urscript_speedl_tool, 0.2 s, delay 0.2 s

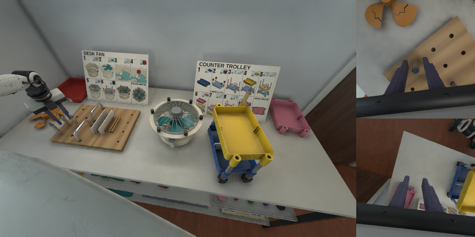R 572 214 229, 0 100 0, -100 0 -3, 32. L -599 533 475, -14 98 11, 62 0 79, 38. Base. Head 23 48. Camera 599, 0 74 67, 100 0 0

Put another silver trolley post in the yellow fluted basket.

speedl(in_tool([0.000, 0.000, 0.000, 0.00, 0.00, 0.00]), a=5) # right
rq_move(190) # right
speedl(in_tool([0.000, 0.000, 0.002, 0.00, 0.00, 0.00]), a=5) # left
rq_move(255) # left
set_base([0.000, 0.000, 0.00])
set_head([0.00, 0.00])
